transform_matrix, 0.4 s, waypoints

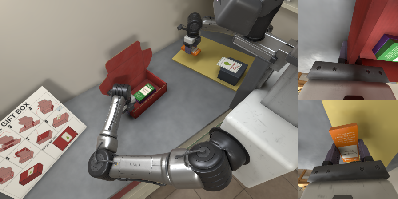R 559 -284 108, 0 0 -100, 18 -98 0, 51. L 519 231 29, 0 0 -100, 9 -100 0, 9. Base. Camera 20 410 880, 46 -30 -83, -64 -76 -8
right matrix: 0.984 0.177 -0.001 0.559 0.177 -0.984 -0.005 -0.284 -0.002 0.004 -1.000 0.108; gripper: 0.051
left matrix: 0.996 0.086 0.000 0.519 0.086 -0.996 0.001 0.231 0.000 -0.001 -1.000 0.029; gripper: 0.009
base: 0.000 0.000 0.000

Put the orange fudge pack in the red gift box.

right matrix: 0.984 0.177 -0.001 0.559 0.177 -0.984 -0.004 -0.284 -0.001 0.004 -1.000 0.124; gripper: 0.041
left matrix: 0.996 0.084 -0.001 0.519 0.084 -0.996 0.000 0.231 -0.001 0.000 -1.000 0.029; gripper: 0.000
